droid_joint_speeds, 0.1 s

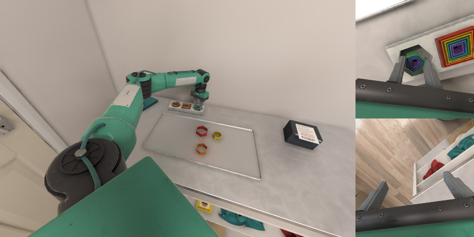R joints 146 80 -125 117 -73 104 -144, 430 -444 265, 0 0 -100, 0 100 0, 110. L joints 86 52 -94 63 91 -83 13, 696 507 33, -1 0 -100, -5 100 0, 35. Torso joints 553. Base. Head 48 41. Camera 111 63 553, 51 56 -65, 74 -67 0

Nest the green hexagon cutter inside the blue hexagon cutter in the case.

[0.00, 0.00, 0.00, 0.00, 0.00, 0.00, 0.00, 0.00, 0.00, -0.01, 0.00, -0.02, 0.00, -0.01, -0.01, 0.59, 0.000, 0.000, 0.000, 0.00, 0.00, 0.00]
